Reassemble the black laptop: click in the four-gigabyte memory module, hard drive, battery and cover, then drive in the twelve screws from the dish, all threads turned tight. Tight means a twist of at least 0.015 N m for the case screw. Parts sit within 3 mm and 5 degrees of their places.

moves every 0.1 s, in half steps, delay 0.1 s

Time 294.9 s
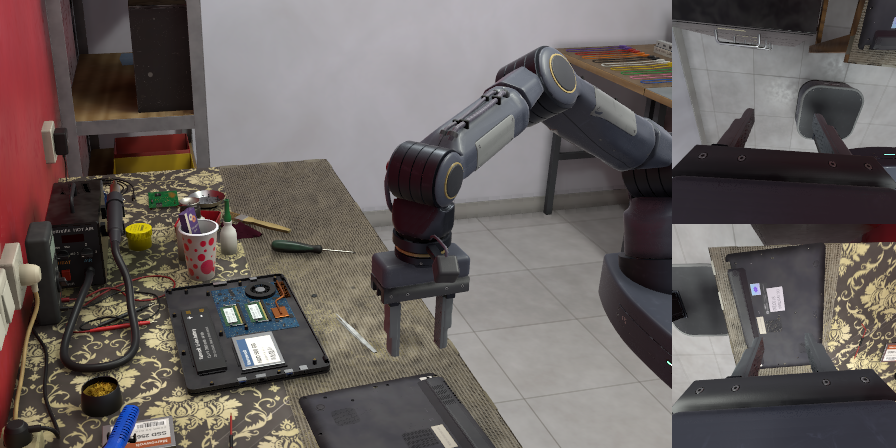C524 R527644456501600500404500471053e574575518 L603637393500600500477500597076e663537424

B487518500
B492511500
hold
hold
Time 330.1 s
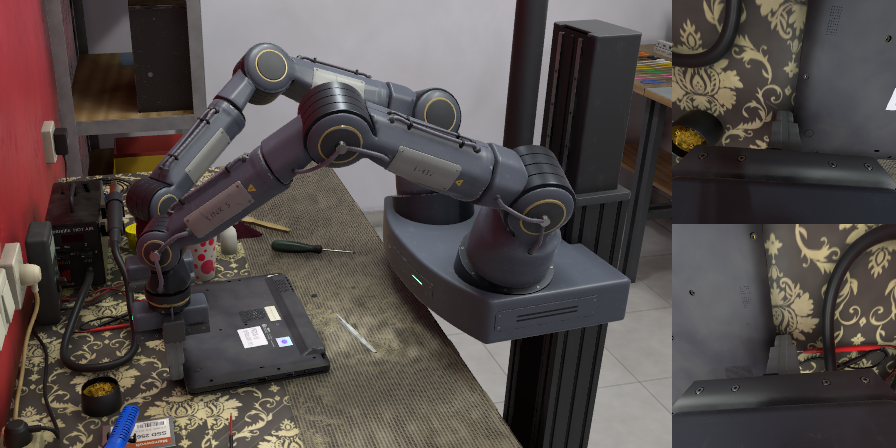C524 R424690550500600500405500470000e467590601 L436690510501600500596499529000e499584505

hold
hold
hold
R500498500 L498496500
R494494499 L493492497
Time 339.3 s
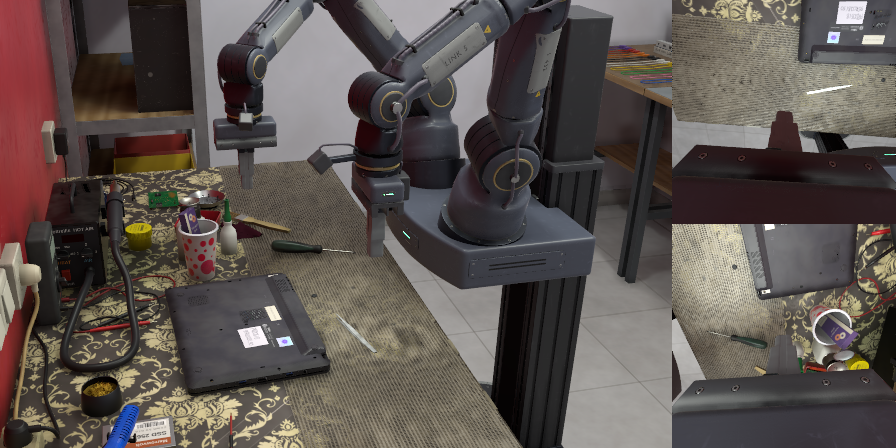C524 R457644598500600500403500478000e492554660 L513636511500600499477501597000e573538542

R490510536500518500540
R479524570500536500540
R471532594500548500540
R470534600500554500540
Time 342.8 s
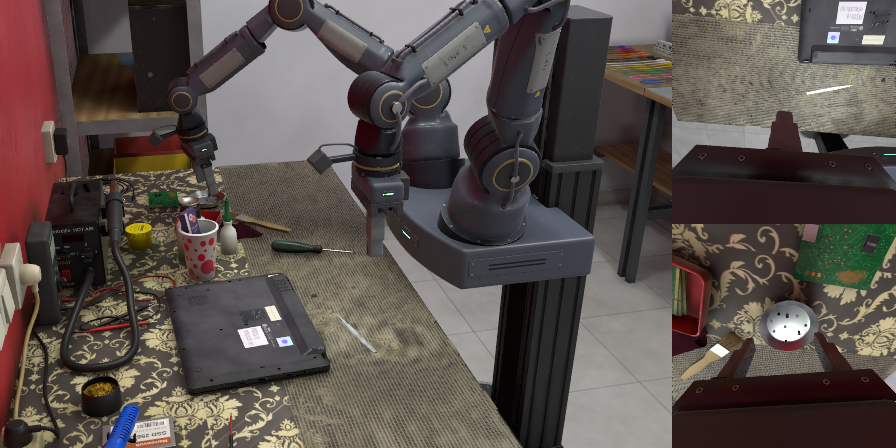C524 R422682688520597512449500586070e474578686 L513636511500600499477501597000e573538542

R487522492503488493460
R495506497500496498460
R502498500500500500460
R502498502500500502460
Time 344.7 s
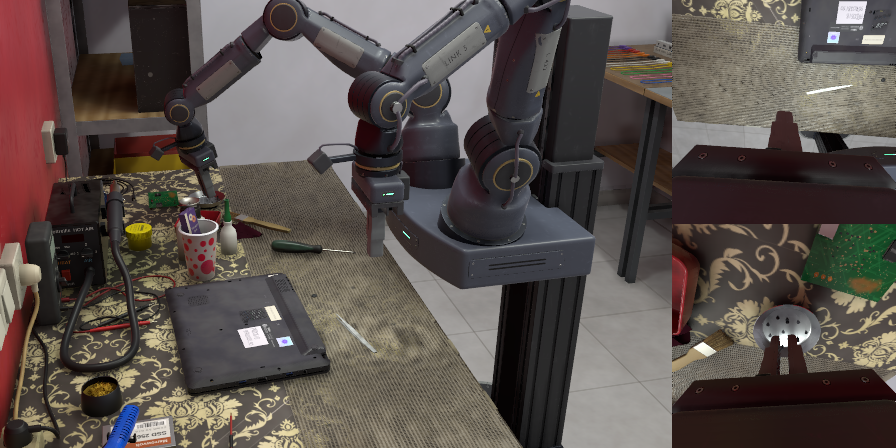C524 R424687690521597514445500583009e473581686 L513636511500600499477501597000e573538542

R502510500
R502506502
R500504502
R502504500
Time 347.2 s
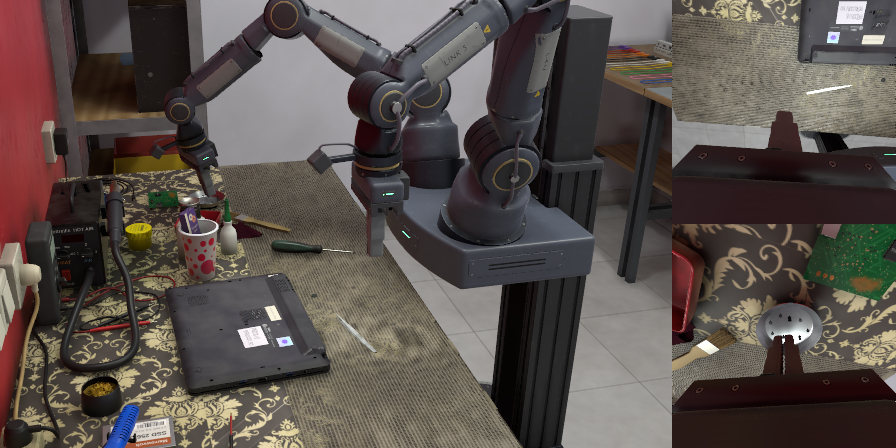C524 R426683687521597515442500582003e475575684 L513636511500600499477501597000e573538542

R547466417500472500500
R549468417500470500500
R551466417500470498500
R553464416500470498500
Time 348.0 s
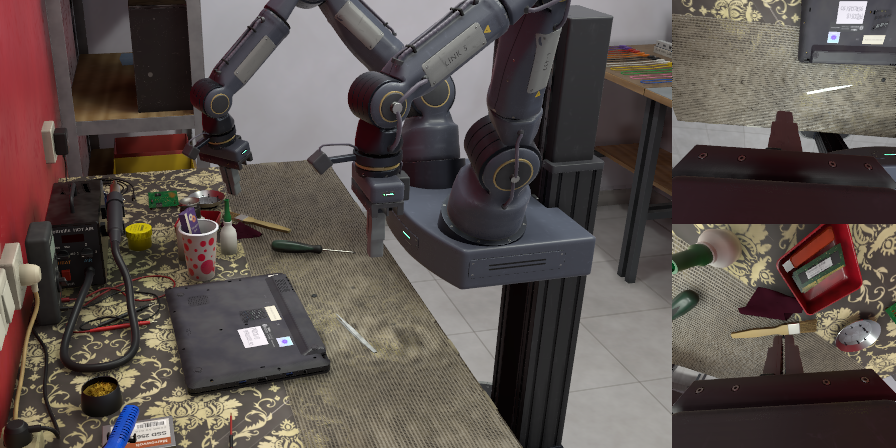C524 R446668651513597523413500550003e487557669 L513636511500600499477501597000e573538542

R548472413500468500500
R544478412500468500500e511492466
R540484408498468500500
R535494405498468500500
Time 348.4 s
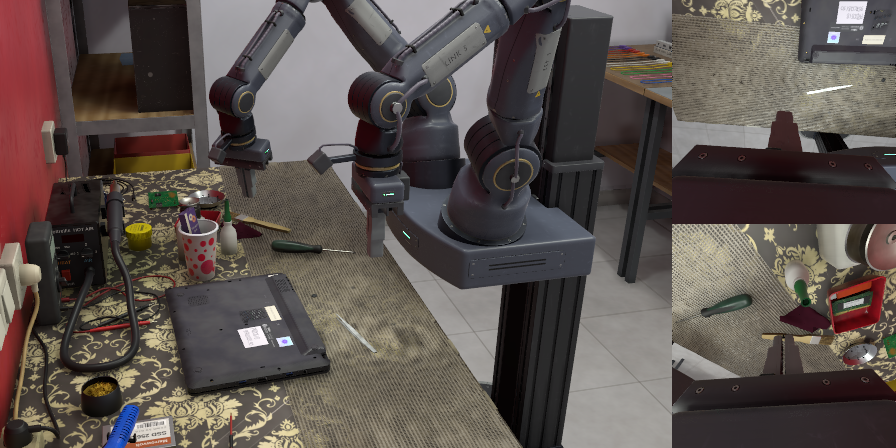C524 R456663632507596525404500528003e490555661 L513636511500600499477501597000e573538542

R528502400500468500500
R518514400500468500500
R508524401500470500500
R500536405498470500500
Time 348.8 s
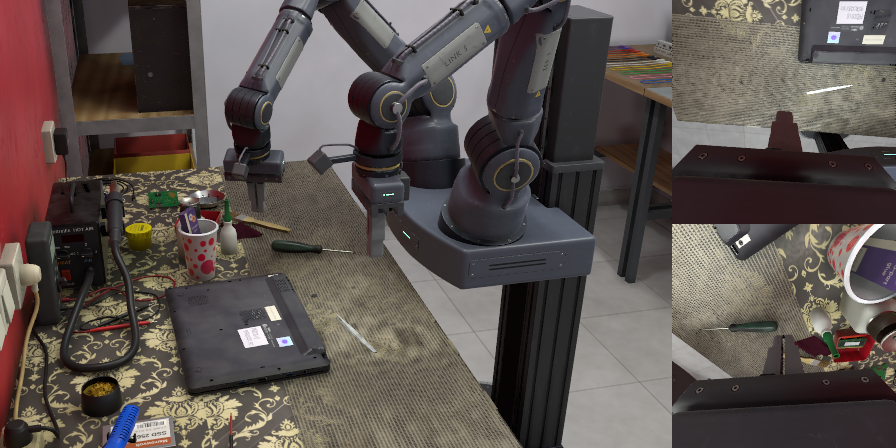C524 R461664610501596526400500504003e489560647 L513636510500600499477501597000e573538542

R493544410498472500500
R484552417498476500500
R477558425500478500500
R478556439498482500500
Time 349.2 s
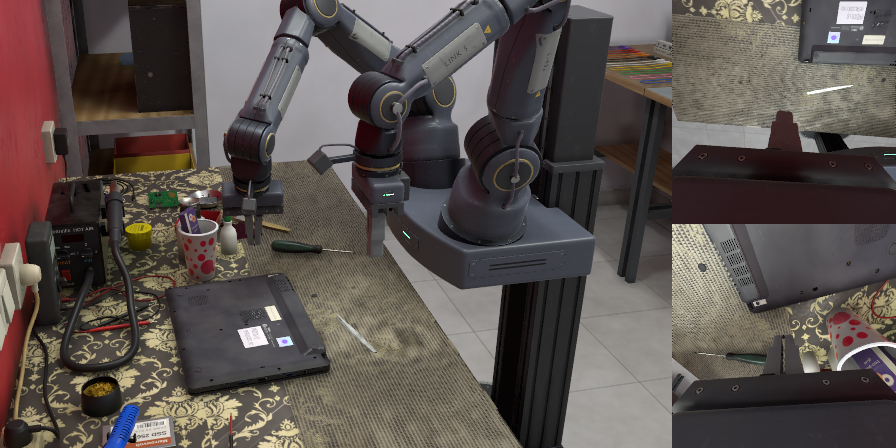C524 R458675591496596526401500485003e485574632 L513636510500600499477501597000e573538542

R483546456498488500500
R488532478498494502500
R495520495
R500514502
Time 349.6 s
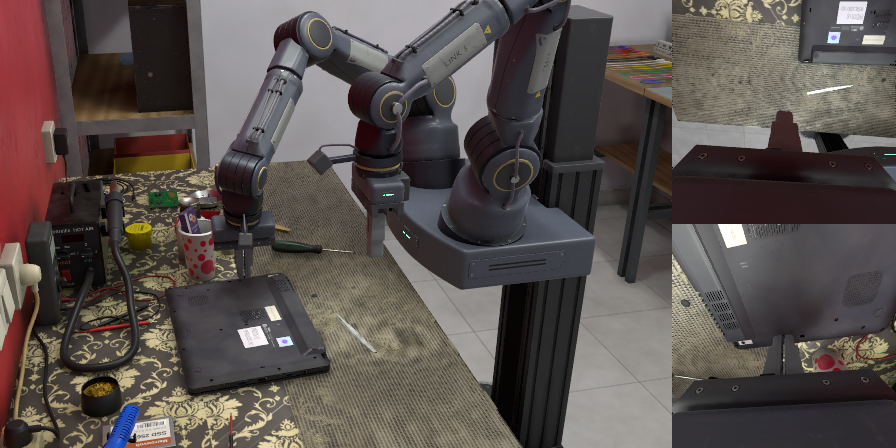C524 R455683582494596526403500477003e484581626 L513636510500600499477501597000e573538542

R501510504
hold
R500500502
hold
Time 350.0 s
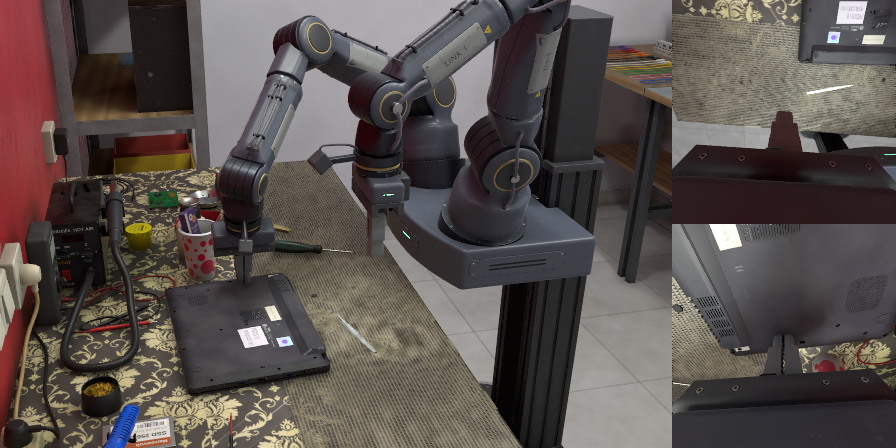C524 R455686582494597525403500477002e484582625 L513636510500600499477501597000e573538542

hold
hold
hold
R501498504
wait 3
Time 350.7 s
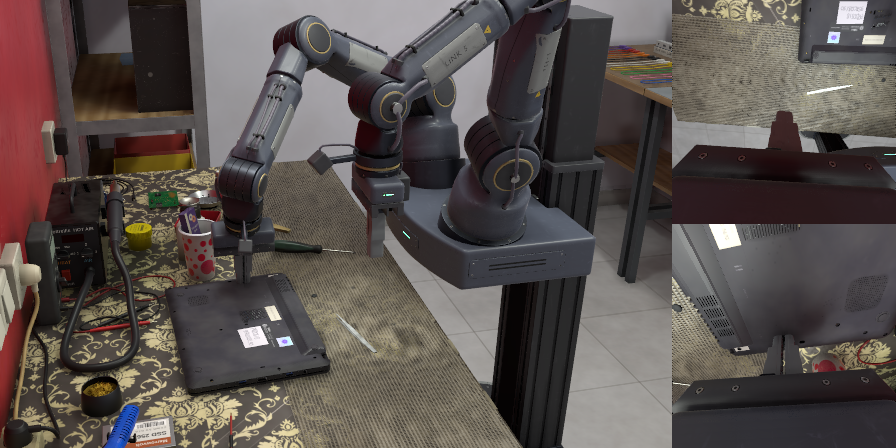C524 R455686583494597525403500477002e484582626 L513636510500600499477501597000e573538542

R502500502
hold
hold
R502500502500500500510
R500500502500500498507
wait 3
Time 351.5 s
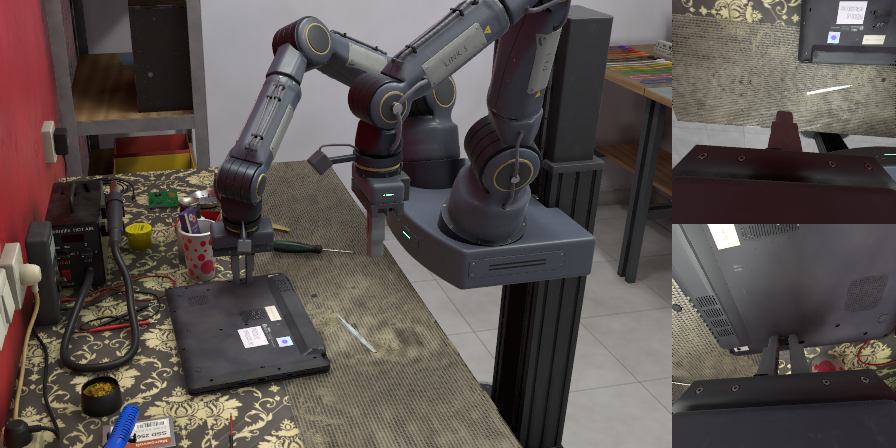C524 R455686583495597525403500477012e483583626 L513636510500600499477501597000e573538542

hold
hold
hold
hold
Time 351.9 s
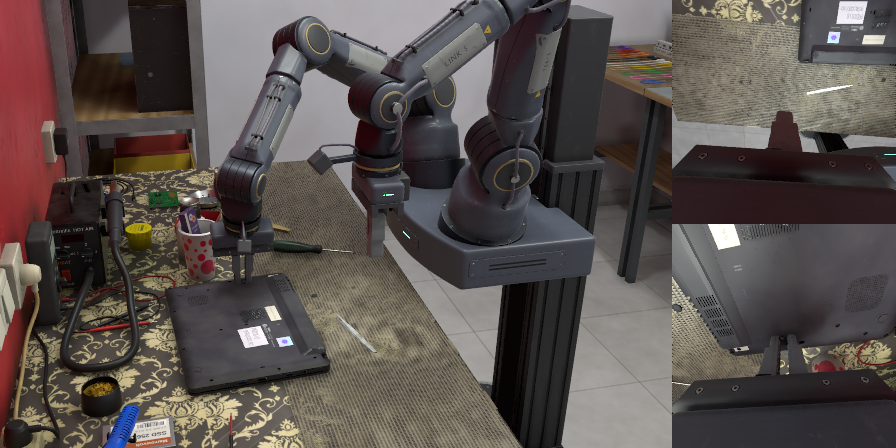C524 R455686583495597525403500477009e483583626 L513636510500600499477501597000e573538542

R503488504
R503472506
R500448512
R502430526500502502500
R516426546500508502500
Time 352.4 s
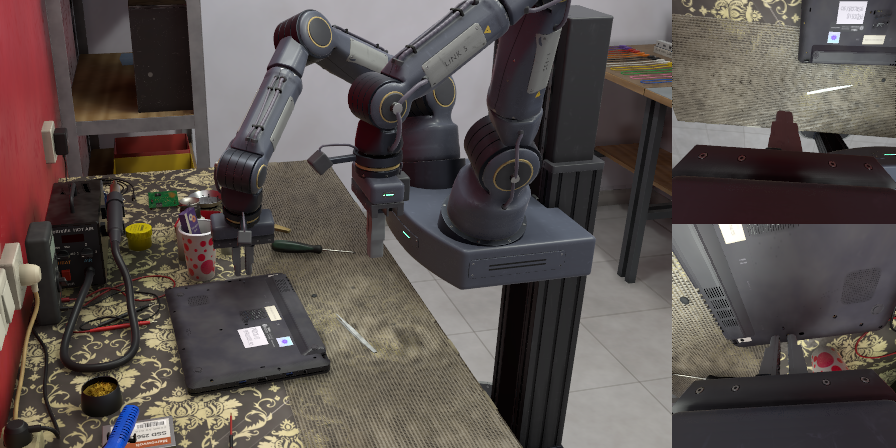C524 R455678584494597525403500477009e485575630 L513636510500600500477501597000e573538542

R529430564500512500500
R530440582500518498500
R521454592500522498500
R506468598500526500500
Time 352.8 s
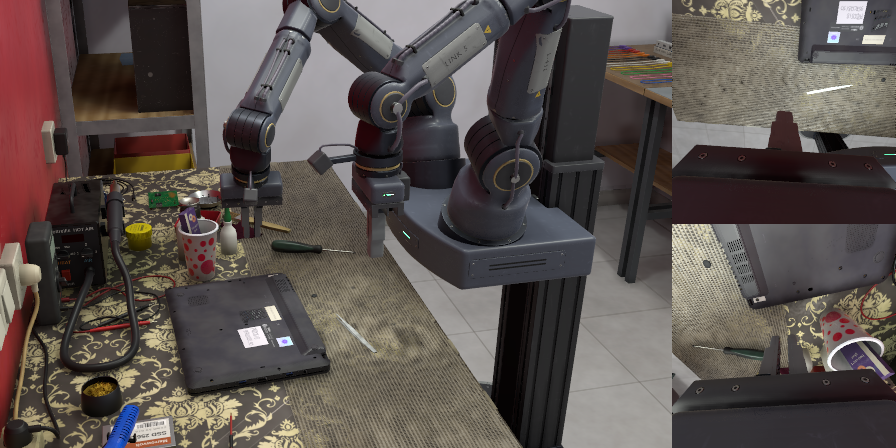C524 R460664599497597525401500488009e489561644 L513636510500600500477500597000e573538542

R494482600502530500500
R484492602502530500500
R476498601500530500500
R470506600500530500500
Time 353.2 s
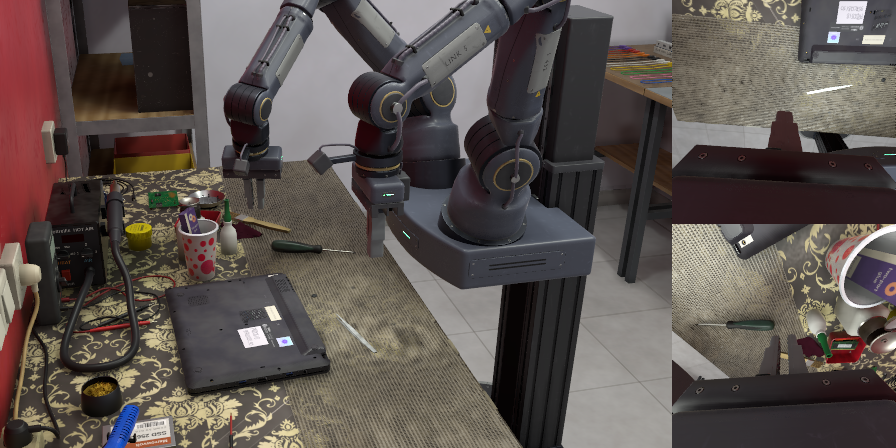C524 R458661620502597526400500509009e491555658 L513636510500600500477500597000e573538542

R467510597500530500500
R461514596500530500500
R457518594500530500500
R456522590500528500500
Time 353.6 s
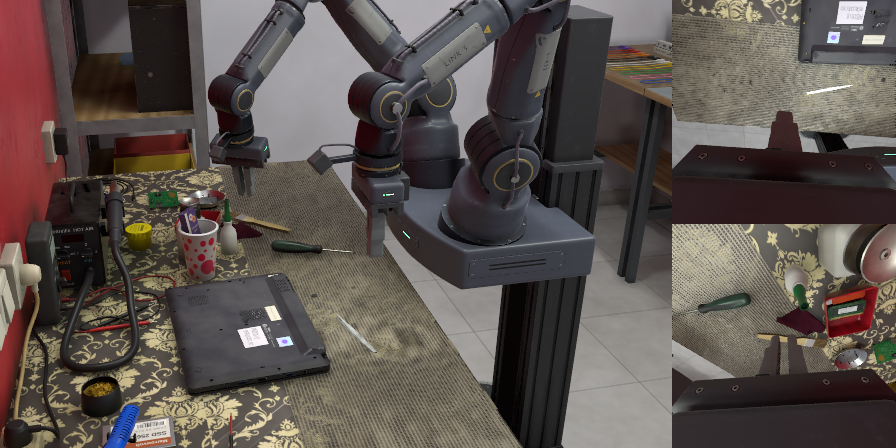C524 R450664641508597524405500532009e489556668 L513636511500600499477501597000e573538542

R456524586500528500500
R451526585500528500500
R449528583502528500500
R449530581500528502500
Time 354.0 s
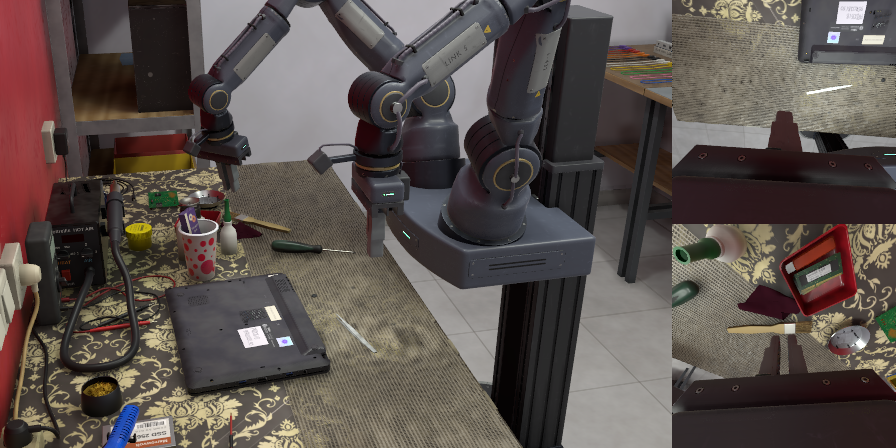C524 R439669660514597522414501551009e483562675 L513636511500600499477501597000e573538542

R446534580500526502500
R443536574500526500500
R443540570500524500500
R456546552500518502500
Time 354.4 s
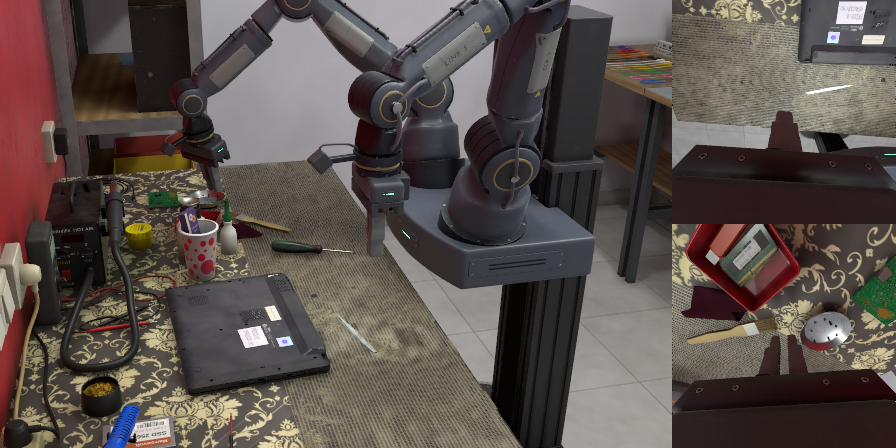C524 R427677677518597519426501567009e476574680 L513636511500600499477501597000e573538542

R475544531500512502500
R488528514
hold
hold
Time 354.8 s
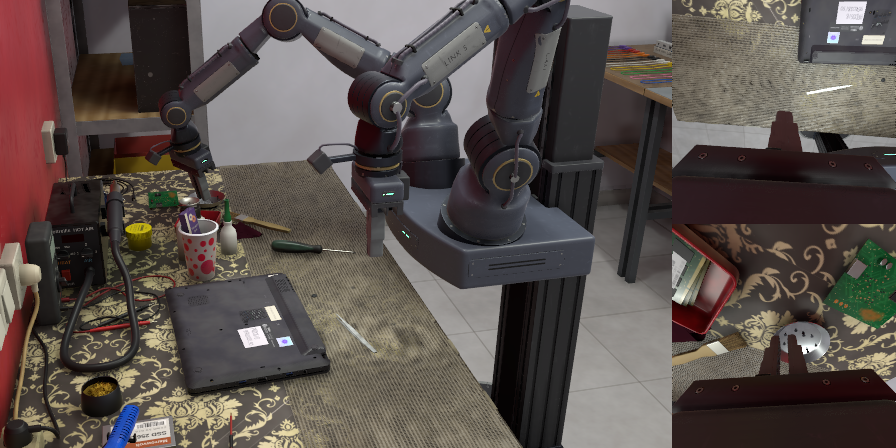C524 R422685683519597517432500573009e472580682 L513636511500600499477501597000e573538542

hold
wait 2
R502498498
hold
hold
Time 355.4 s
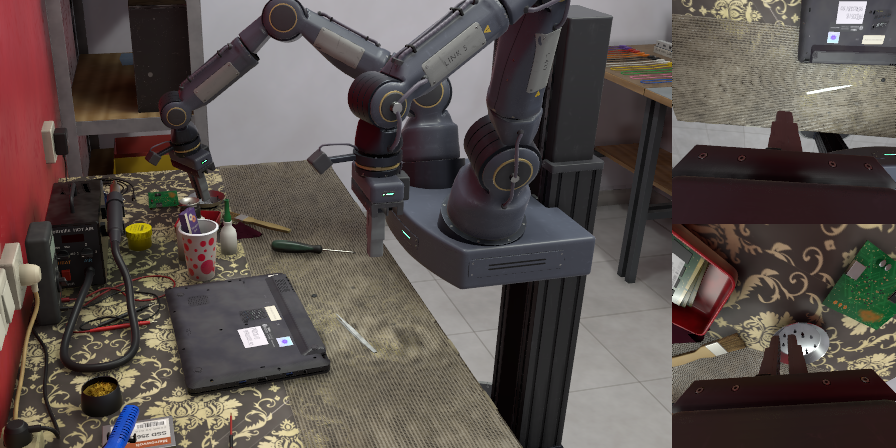C524 R422685683519597518431500573009e472580681 L513636511500600499477501597000e573538542

hold
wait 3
R496498515
R490498528
R489500532
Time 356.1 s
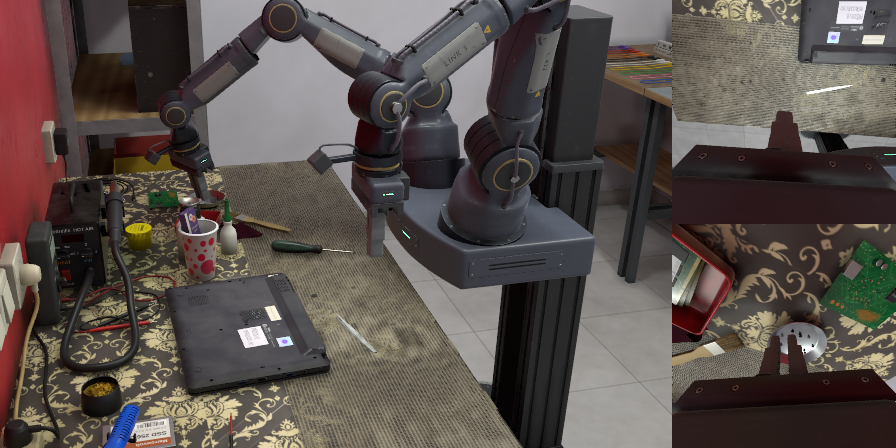C524 R421684685519597518431500573009e472581683 L513636511500600499477501597000e573538542

R488500528
R495502517
R499504506
R502506500
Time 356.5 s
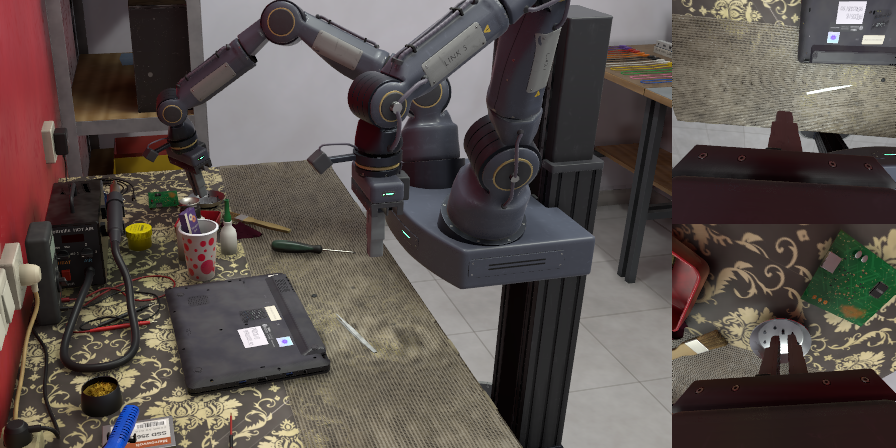C524 R419685689519597517431500573009e472583684 L513636511500600499477501597000e573538542

R502506500
R502506500
hold
hold
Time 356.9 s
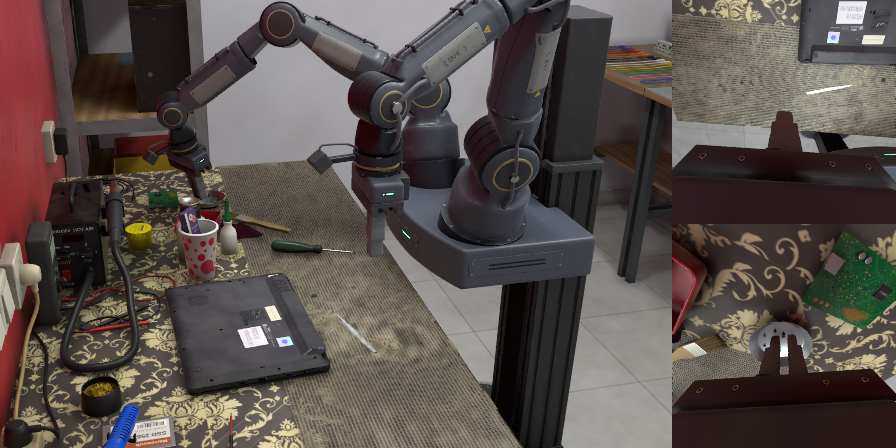C524 R419687689519597518431500573009e471583684 L513636511500600499477501597000e573538542

hold
R502500500500500500491
hold
hold
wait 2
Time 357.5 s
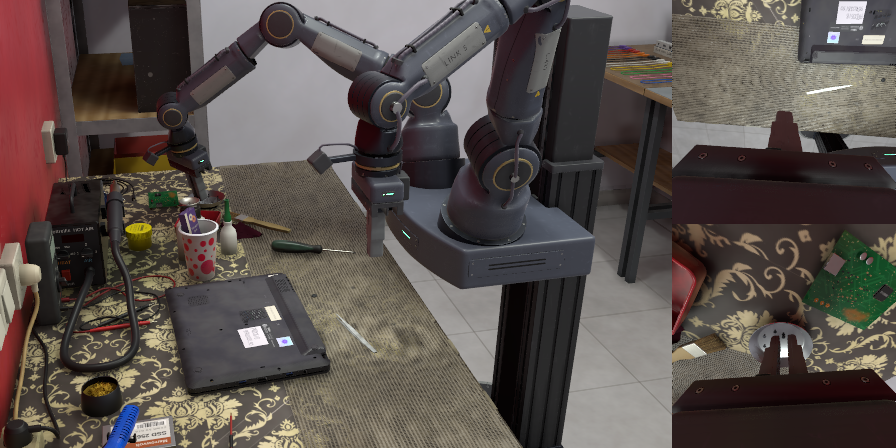C524 R419687689519597518431500573003e471584684 L513636511500600499477501597000e573538542

hold
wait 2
R502486500
R506474497
R525464478500496500500
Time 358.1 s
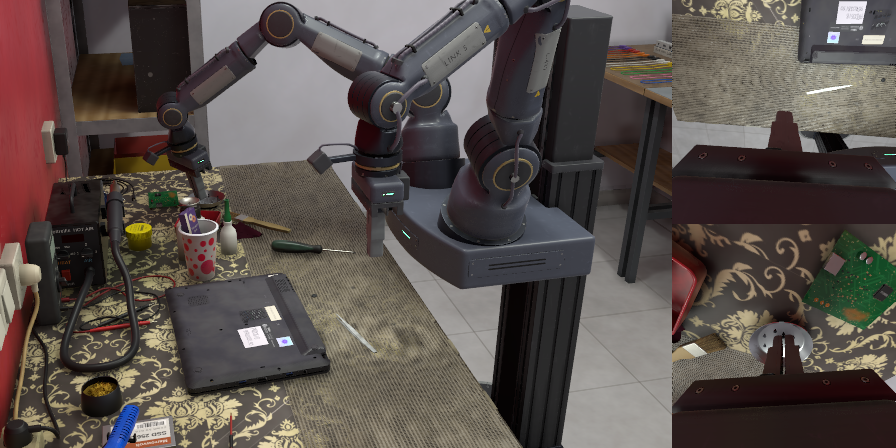C524 R419686689519597518431500573003e471583684 L513636511500600499477501597000e573538542

R548460458500492500500e527446493
R567460442500488500500
R577464437500484500500
R578466430500482500500
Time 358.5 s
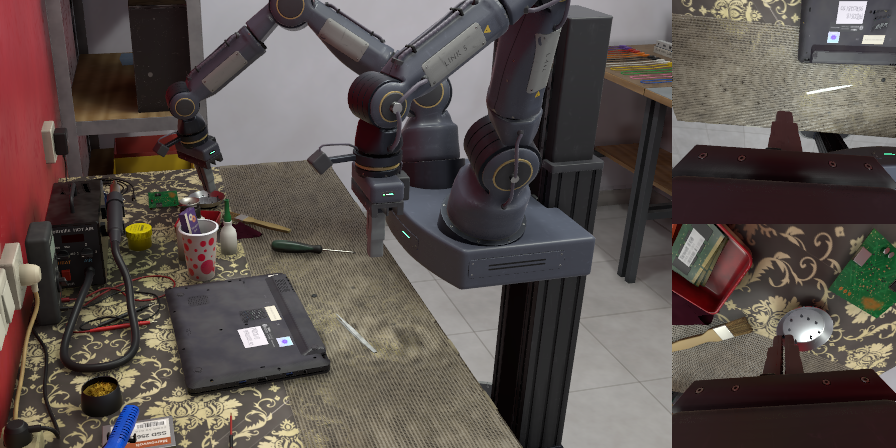C524 R428678681518597519427500569003e477572683 L513636511500600499477501597000e573538542

R573468425500482498500
R568472420500480498500
R563474415500478498500
R558476407500480500500
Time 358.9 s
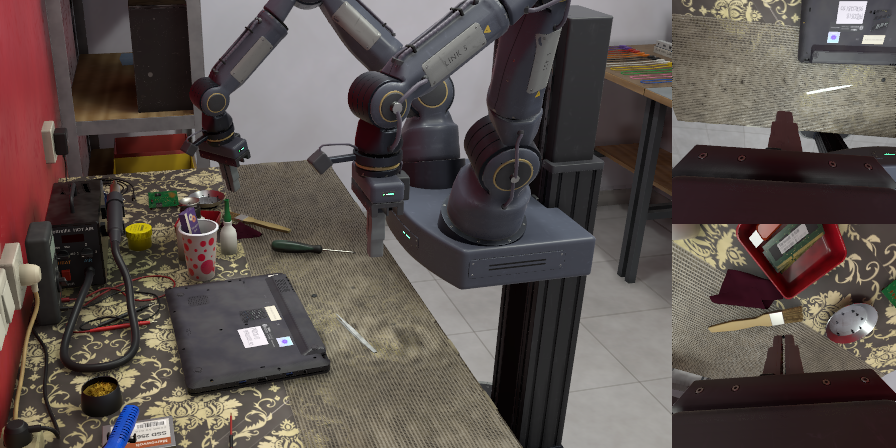C524 R445671662514597522417500556003e487558675 L513636511500600499477501597000e573538542

R549480407500480500500
R543484402500478498500
R536488397500478498500
R527492394500478500500
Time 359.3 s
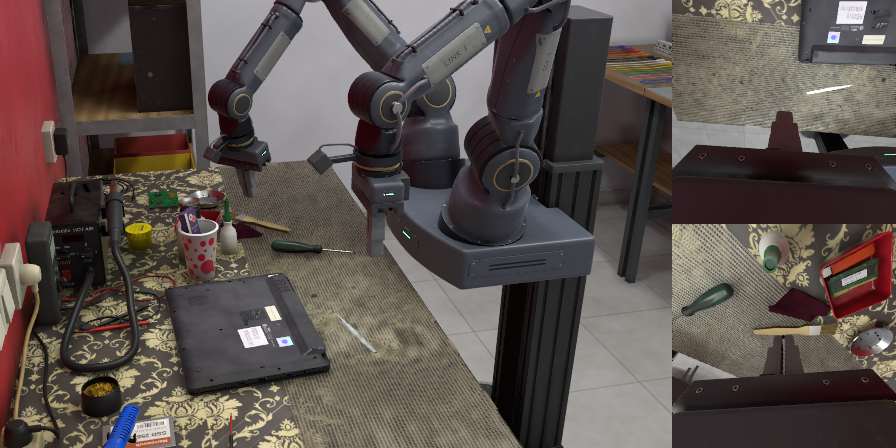C524 R455667641511596524409500542003e489556665 L513636511500600499477501597000e573538542

R519494393500478500500
R509498395498478500500
R503502394498478500500
R494506391498478500500
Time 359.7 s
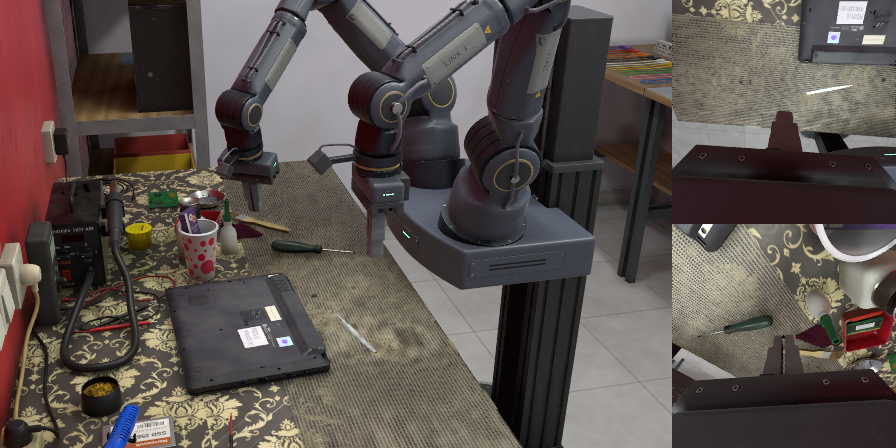C524 R458666618507597525403500526003e488560651 L513636511500600499477501597000e573538542

R486510391500480500500
R478512394500480500500
R473518397498480500500
R469532410498484502500
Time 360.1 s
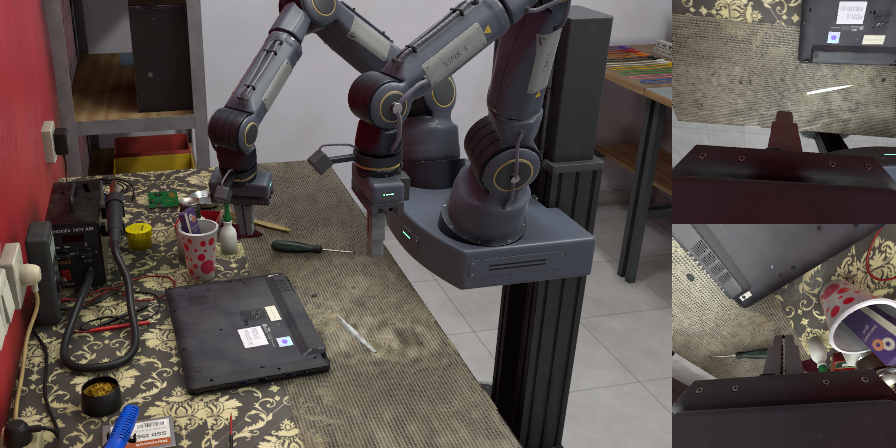C524 R454669594504596526401501511003e485572634 L513636510500600499477501597000e573538542

R467548424498488502500
R478562455498492500500
R489566486
R498548502
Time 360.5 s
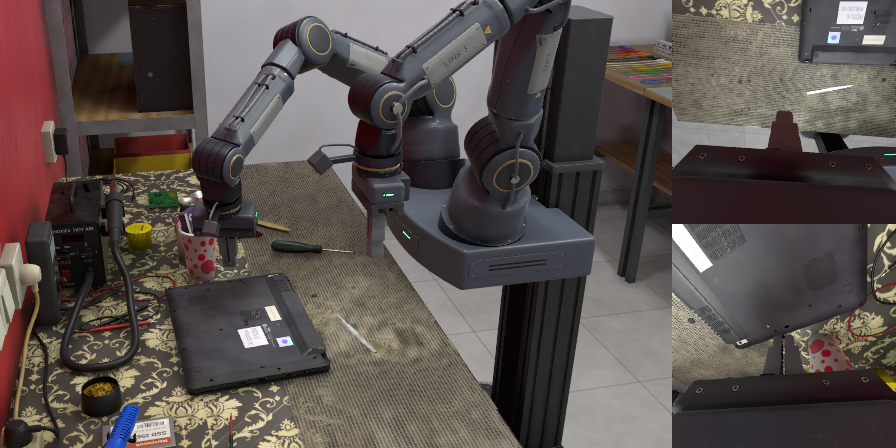C524 R449680580502597526400501503003e483586624 L513637510500600499477501597000e573538542

R501526504500500502500
R500512502
R500508502
R500506502
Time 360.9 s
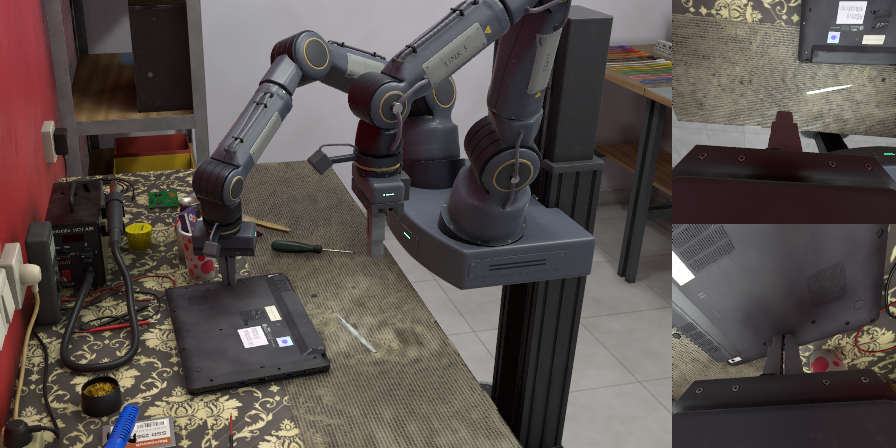C524 R449685580501596527400500503003e483589623 L513636510500600499477501597000e573538542

hold
hold
R500504502498500500510
R500502502498500500507
R500500502
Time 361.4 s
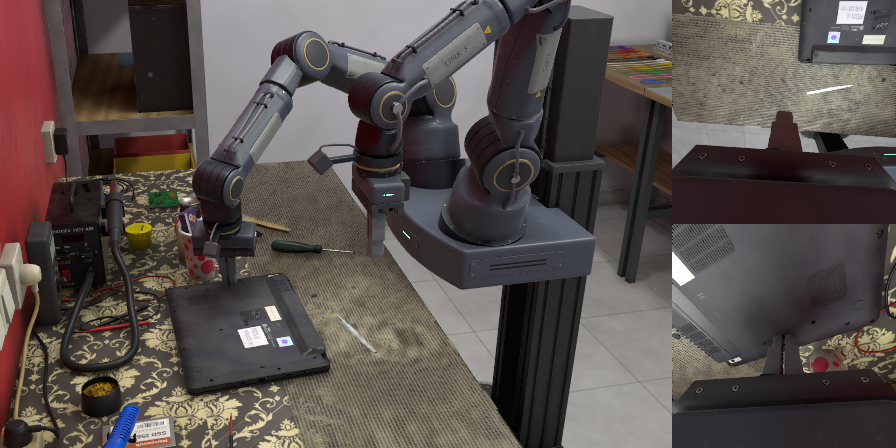C524 R449685580501597526400500503003e483589623 L513637510500600499477501597000e573538542

hold
hold
R502498502
hold
hold
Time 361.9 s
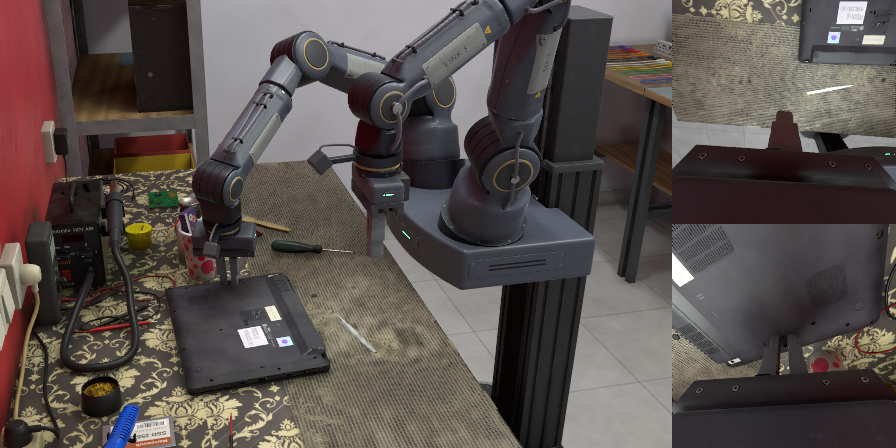C524 R449686580501597526400500503009e483589623 L513636510500600499477501597000e573538542

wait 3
R501498504
hold
R501500504
hold
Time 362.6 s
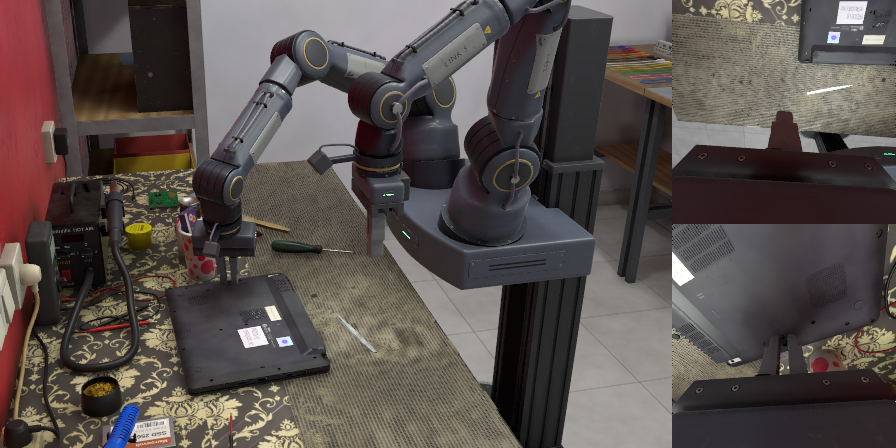C524 R449686580501597526400500503009e483588623 L513636510500600499477501597000e573538542

hold
hold
hold
hold
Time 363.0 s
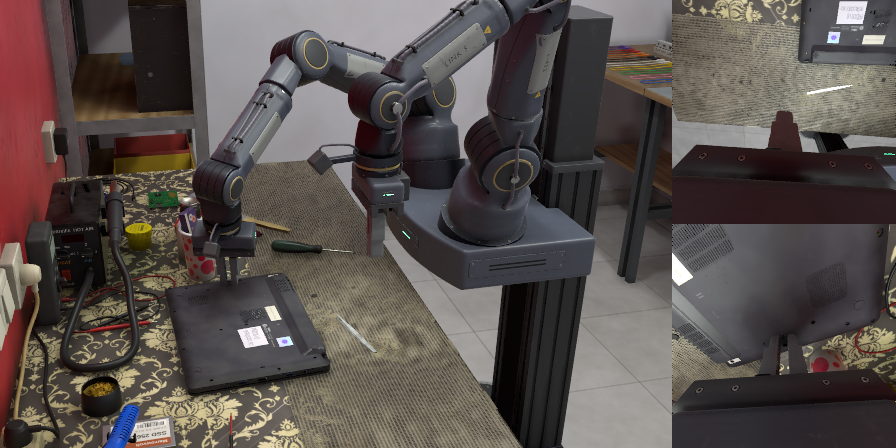C524 R449686580501597526400500503009e483588623 L513636510500600499477501597000e573538542

R502486502
R503472506
R513450518500504500500
R524432535500510500500
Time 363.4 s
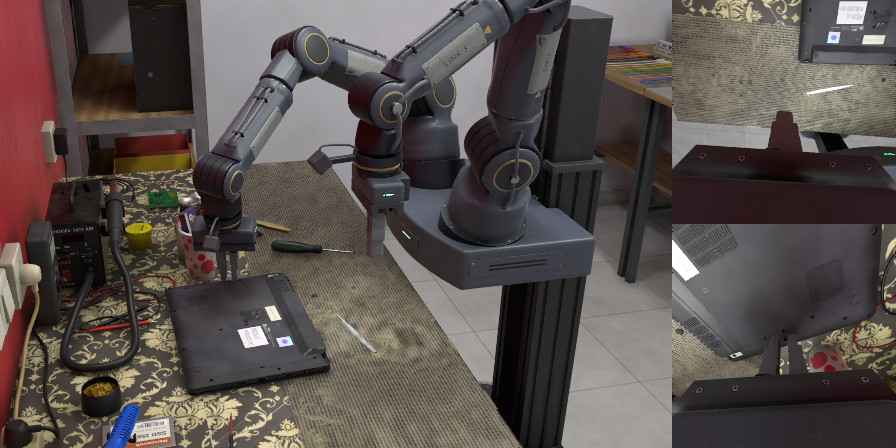C524 R450680582501597526400500504009e483584625 L513637510500600500477501597000e573538542

R533418549500514500500
R534416561500518500500e514422562
R529428574500524500500
R517438592500530500500
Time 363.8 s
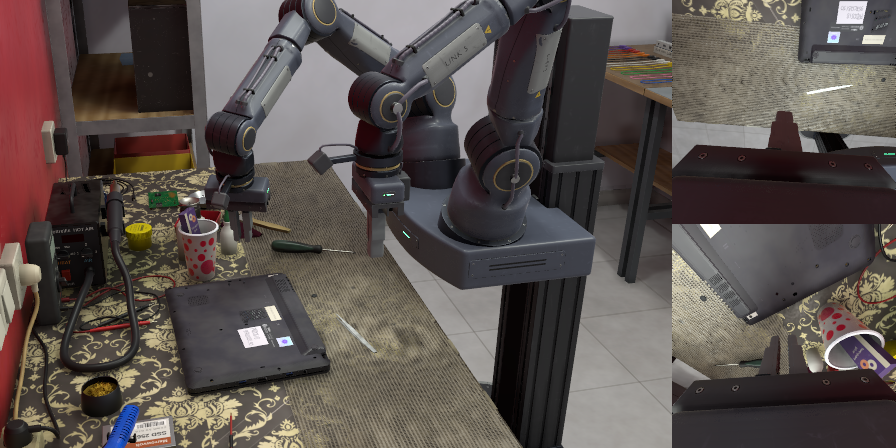C524 R456663594504597525401500517009e487566638 L513636510500600500477500597000e573538542

R507454602502534498500
R496468608502536498500
R487482608500538500500
R481492607500538500500
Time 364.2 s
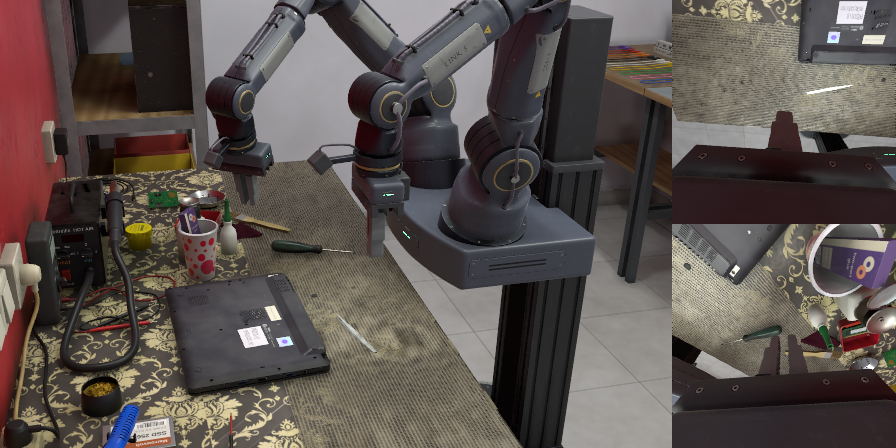C524 R456656616511597523409500542009e490557655 L513636510500600500477500597000e573538542

R477502605500538500500
R472510602500538500500
R466518603502538500500
R464524599502538500500
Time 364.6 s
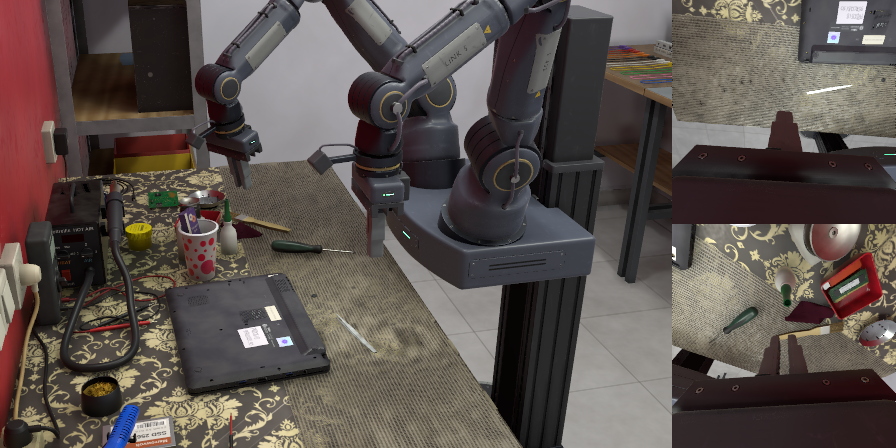C524 R451658636516597520423500564009e490555664 L513636511500600500477501597000e573538542

R459528596500536500500
R459532596500536500500
R458536590500536500500
R456538588500534500500
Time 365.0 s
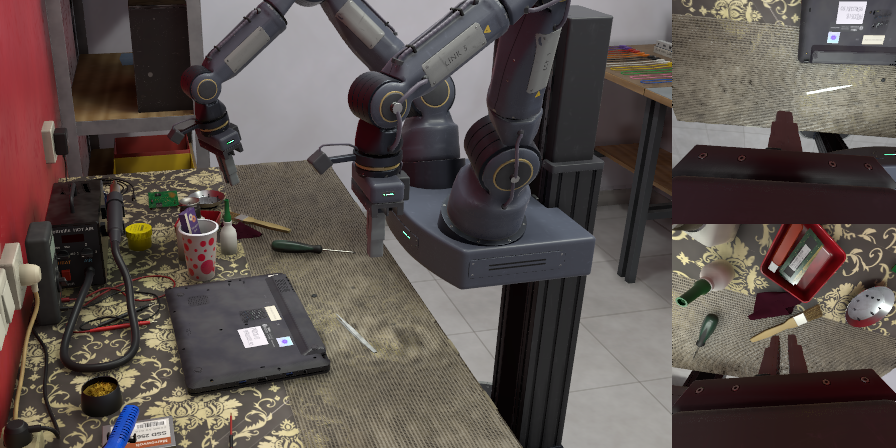C524 R441665659522596514446500584009e485561675 L513636511500600499477501597000e573538542

R452542587500534500500
R451548583500532502500
R451554581500530502500
R452556577500528502500
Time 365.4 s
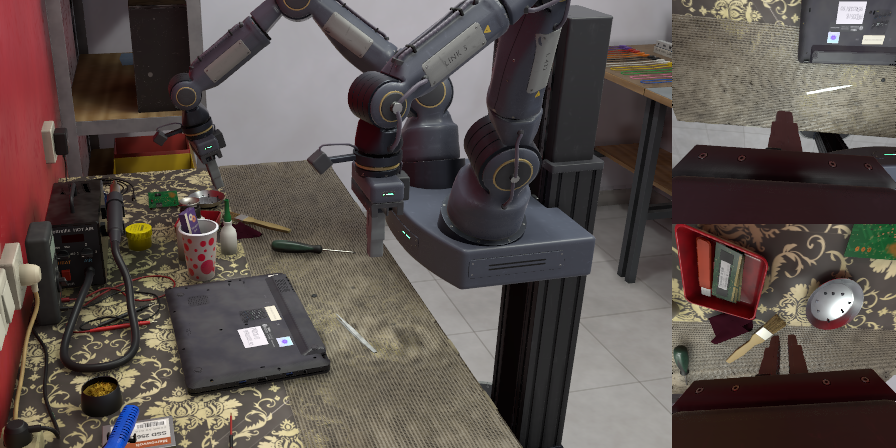C524 R430676677525596508468500595009e477572681 L513636511500600499477501597000e573538542

R464550567500518500500
R477540557500508500500
R489520532500502502500
R498506511
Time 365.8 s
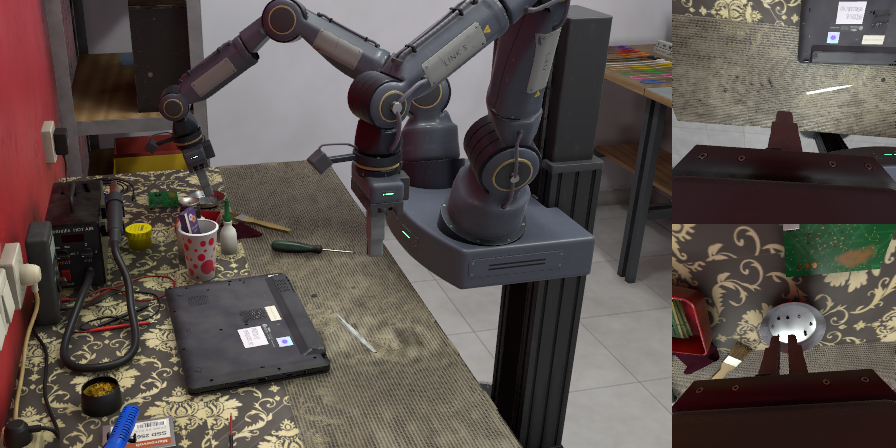C524 R424685689526596506477501597009e472582686 L513636511500600499477501597000e573538542

hold
hold
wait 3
R502498498
hold
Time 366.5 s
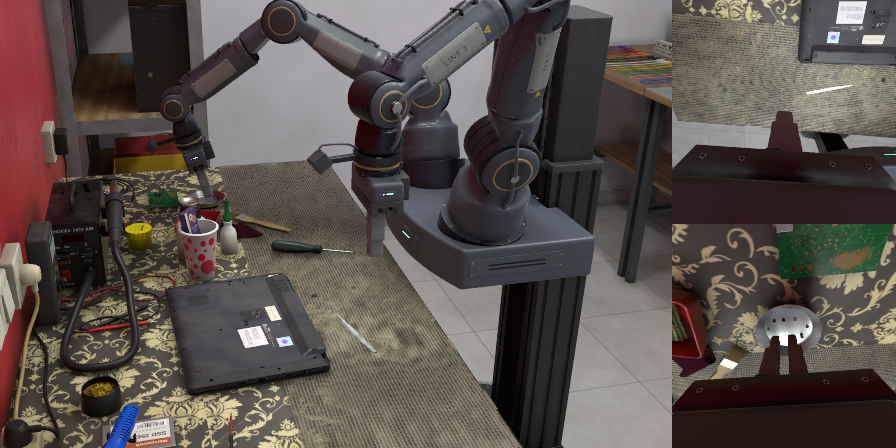C524 R424685689525597506477500597009e472582686 L513636511500600499477501597000e573538542

hold
hold
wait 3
R505498515
R505498530
